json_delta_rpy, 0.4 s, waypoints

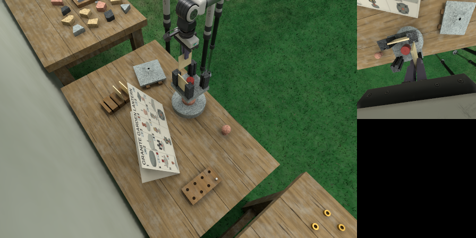R 663 205 352, -1 0 -100, -49 -87 0, 5. Base. Camera 1306 448 1042, -42 -18 -89, -40 92 0

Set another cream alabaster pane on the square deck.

{"arm": {"position": {"x": 0.3, "y": 0.0, "z": -9.9}, "grip": 0.00}}
